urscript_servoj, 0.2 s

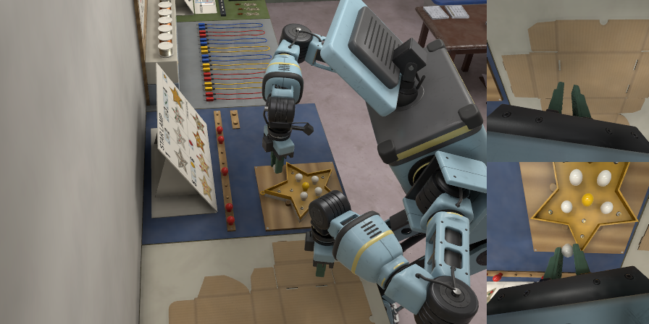R joints 134 22 -98 109 98 -84 64, 449 -49 96, 1 0 -100, -36 93 0, 21. L joints 139 80 -98 135 -82 94 -132, 361 338 112, -1 0 -100, 13 99 0, 16. Torso joints 323. Base. Camera 569 1186 1222, -1 -74 -67, -100 0 1
servoj([2.3354, 0.3923, -1.7030, 1.8982, 1.7148, -1.4586, 1.1207]) # right
rq_move(207) # right
servoj([2.4250, 1.3881, -1.7103, 2.3587, -1.4282, 1.6391, -2.3006]) # left
rq_move(217) # left
set_torso([0.323])
set_base([0.000, 0.000, 0.0000])

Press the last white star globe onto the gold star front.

servoj([2.3144, 0.3279, -1.7017, 1.9741, 1.6898, -1.4357, 1.2610]) # right
rq_move(233) # right
set_base([0.000, 0.000, 0.0001])
